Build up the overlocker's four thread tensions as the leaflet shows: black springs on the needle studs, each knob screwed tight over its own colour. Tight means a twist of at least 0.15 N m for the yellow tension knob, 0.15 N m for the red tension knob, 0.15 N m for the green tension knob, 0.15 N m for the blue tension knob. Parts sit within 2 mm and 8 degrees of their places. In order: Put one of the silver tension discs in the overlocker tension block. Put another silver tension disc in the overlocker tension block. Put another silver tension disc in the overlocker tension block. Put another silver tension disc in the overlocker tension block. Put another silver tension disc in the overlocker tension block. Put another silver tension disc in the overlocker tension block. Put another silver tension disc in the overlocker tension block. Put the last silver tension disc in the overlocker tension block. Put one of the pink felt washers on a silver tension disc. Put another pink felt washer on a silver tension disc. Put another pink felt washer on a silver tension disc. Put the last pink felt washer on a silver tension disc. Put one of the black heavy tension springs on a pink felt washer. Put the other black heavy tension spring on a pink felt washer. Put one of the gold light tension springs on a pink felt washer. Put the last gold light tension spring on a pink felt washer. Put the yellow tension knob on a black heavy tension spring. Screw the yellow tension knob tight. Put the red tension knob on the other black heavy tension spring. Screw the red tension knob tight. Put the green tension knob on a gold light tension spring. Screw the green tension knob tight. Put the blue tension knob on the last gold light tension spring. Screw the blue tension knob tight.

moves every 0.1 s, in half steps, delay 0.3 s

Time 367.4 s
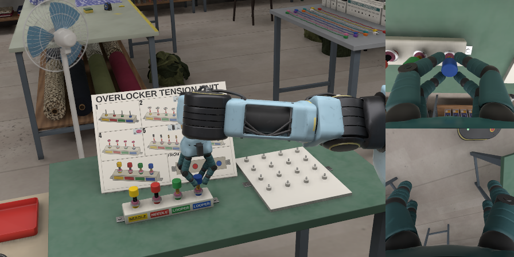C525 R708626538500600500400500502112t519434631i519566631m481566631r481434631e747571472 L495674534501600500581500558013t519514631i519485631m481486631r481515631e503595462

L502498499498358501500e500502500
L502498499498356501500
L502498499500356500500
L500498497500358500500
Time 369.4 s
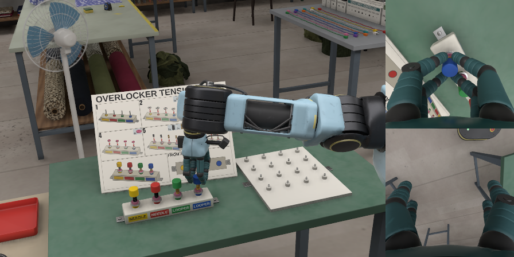C525 R708626538500600500400500502112t519434631i519566631m481566631r481434631e747571472 L495674534500600500478500402002t519509631i519491631m481490631r481508631e503593463

Lt500495498i500509497m500508497r500492497
L502500499500508500500t500496498i500507497m500506497r500494497
L502498499502542499500m500506498
L502498499502584499500t500495498i500508496m500507497r500493496e499508496
L500498497500618500500r500492496
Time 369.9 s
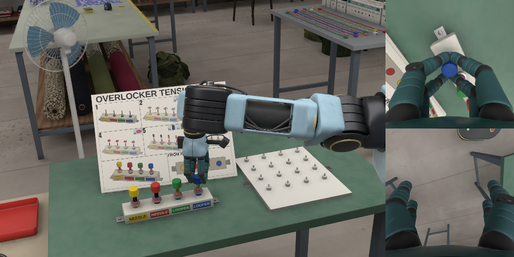C525 R708626538500600500400500502112t519434631i519566631m481566631r481434631e747571472 L495674534500600499478500402000t519506631i519494631m481493631r481506631e503593463

L500498497501634502500t500494498i500510496m500508497r500490496
L502498499501640502500t500493497i500511495m500510496r500489495
L502498499500642500500i500512494m500511495r500488495
L503500498500644500500t500492496i500514493m500512494r500487493
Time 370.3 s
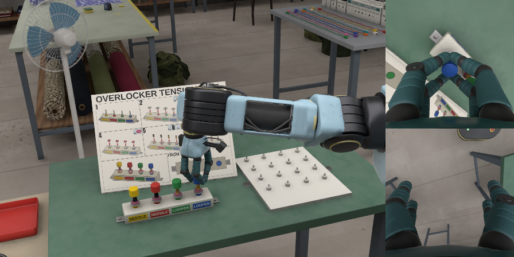C525 R708626537500600500400500502112t519434631i519566631m481566631r481434631e747571472 L495674534500600500434500425000t519506631i519494631m481494631r481506631e503594462

L500500497500644500500m500512494r500486493
L500498497500644500500
L500498497500644500500
L503498498501644502500e499506498
